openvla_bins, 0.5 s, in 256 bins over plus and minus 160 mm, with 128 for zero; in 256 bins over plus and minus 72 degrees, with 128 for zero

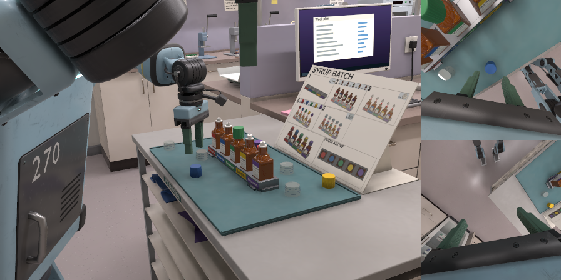R 52 -121 543, 5 95 31, 9 -31 95, 110. L -45 17 1114, 5 95 31, -46 30 -84, 50. Base. Camera 457, -5 -95 -31

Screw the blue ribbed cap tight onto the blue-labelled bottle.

128 128 128 128 128 128 255 128 140 132 128 126 128 115 128 128 128
